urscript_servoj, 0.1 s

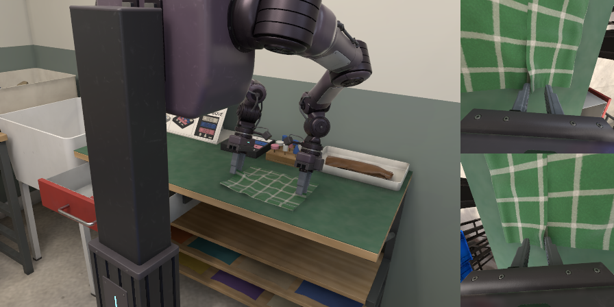R joints 72 7 -116 48 -72 17 41, 465 -116 849, -34 -2 -94, 94 3 -34, 27. L joints 72 13 -115 55 -70 16 46, 456 134 849, -34 -2 -94, -94 -4 34, 27. Torso joints 877. Base. Camera -527 -546 1404, 75 54 -38, 59 -81 2
servoj([1.2486, 0.1283, -2.0237, 0.8344, -1.2515, 0.2993, 0.7159]) # right
rq_move(193) # right
servoj([1.2577, 0.2341, -2.0056, 0.9551, -1.2180, 0.2772, 0.8020]) # left
rq_move(193) # left
set_torso([0.877])
set_base([0.000, 0.000, 0.0000])

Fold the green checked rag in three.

servoj([1.2566, 0.1393, -2.0161, 0.8505, -1.2374, 0.2804, 0.7224]) # right
servoj([1.2637, 0.2378, -2.0030, 0.9628, -1.2070, 0.2573, 0.8092]) # left
set_base([0.000, 0.000, 0.0001])
